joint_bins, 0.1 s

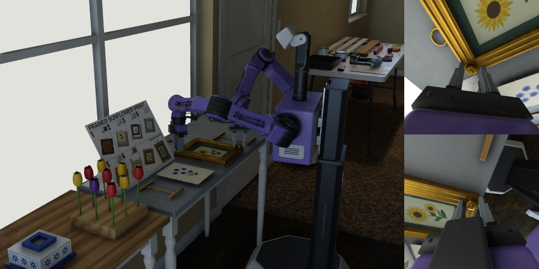R joints 134 12 66 120 105 72 -38, 315 20 45, 0 0 -100, -95 -30 0, 34. L joints 119 29 57 83 91 91 -120, 567 159 45, 0 0 -100, -69 73 0, 34. Torso joints 571. Base. Camera -247 2170 881, 31 -89 -34, -94 -33 0

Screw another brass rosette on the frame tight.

125 129 130 128 124 131 88 92 128 128 128 129 128 128 170 92 128 128 128 128
